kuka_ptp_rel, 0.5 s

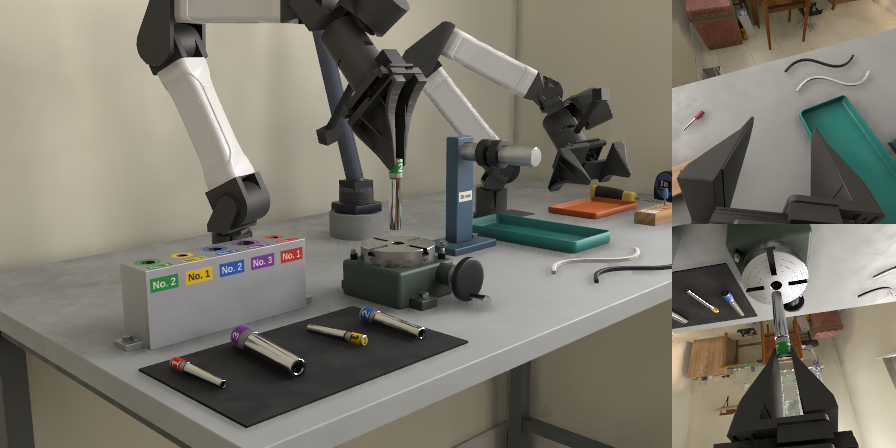R joints 25 -26 118 47 102 12, 326 -206 183, 68 8 -73, -14 99 -2, 17. L joints -46 -39 157 35 44 116, 298 331 108, 73 -28 -63, -44 -89 -12, 75. Camera 1121 -933 316, -77 61 -20, 62 78 -2

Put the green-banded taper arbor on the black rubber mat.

R: PTP_REL {A1 -16.41, A2 6.67, A3 -7.51, A4 6.83, A5 -11.05, A6 -10.02}
R: GRIP(12.6)
